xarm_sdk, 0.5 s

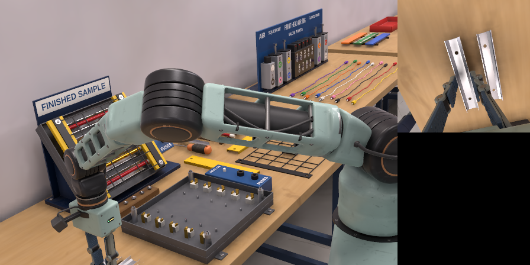R 593 34 45, -1 0 -100, 95 -30 -1, 31. Base. Camera 43 809 714, 34 -87 -36, -94 -33 -8
arm.set_servo_cartesian([592.8, 34.3, 44.7, -179.5, 0.2, 72.5])
arm.set_gripper_position(193)
base.move(0.0, 0.0, 0.0)

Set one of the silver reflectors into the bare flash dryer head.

arm.set_servo_cartesian([563.3, -65.3, 99.9, -179.4, 0.3, 72.5])
arm.set_gripper_position(170)
